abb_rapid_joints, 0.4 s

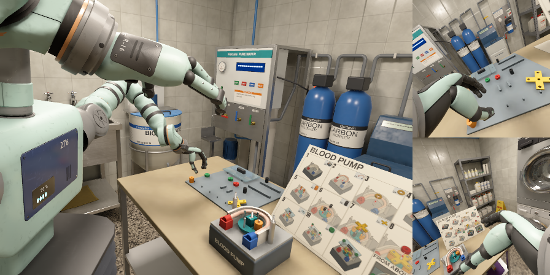R joints 74 91 -12 133 -108 83 -91, 374 -155 476, 22 80 -56, 96 -29 -4, 81, tips 13 -10 103, 18 89 104, 3 90 105. L joints 30 113 -55 135 42 -63 150, 394 451 112, 32 -8 -94, -63 -76 -14, 32, tips 13 -17 104, 20 -62 105, 5 -62 105. Torso joints 266. Base. Camera 402 -474 516, 1 96 -28, 100 0 5
T_ROB_R: MoveAbsJ [74.2,90.9,-12.3,132.7,-107.9,82.6,-91.2], vmax, fine, tool0;
T_ROB_R: g_MoveTo 80.6;
T_ROB_R: Set_thumb [12.6,-10.3,103.3];
T_ROB_R: Set_index [17.8,89.0,104.3];
T_ROB_R: Set_middle [3.4,89.6,105.3];
T_ROB_L: MoveAbsJ [29.9,112.5,-54.6,134.9,42.2,-63.5,150.0], vmax, fine, tool0;
T_ROB_L: g_MoveTo 32.0;
T_ROB_L: Set_thumb [12.6,-17.1,104.3];
T_ROB_L: Set_index [19.8,-61.6,105.2];
T_ROB_L: Set_middle [5.2,-61.8,105.3];
Set_torso [266.1];
Set_base [0.0,0.0,0.0];

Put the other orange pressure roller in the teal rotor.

T_ROB_R: MoveAbsJ [74.3,90.9,-12.3,132.7,-107.9,82.7,-91.2], vmax, fine, tool0;
T_ROB_L: MoveAbsJ [24.2,118.2,-59.7,124.3,41.5,-41.5,135.5], vmax, fine, tool0;
T_ROB_L: g_MoveTo 31.9;
T_ROB_L: Set_thumb [12.3,-17.4,104.2];
T_ROB_L: Set_middle [5.1,-61.9,105.3];
Set_base [0.2,0.0,0.0];
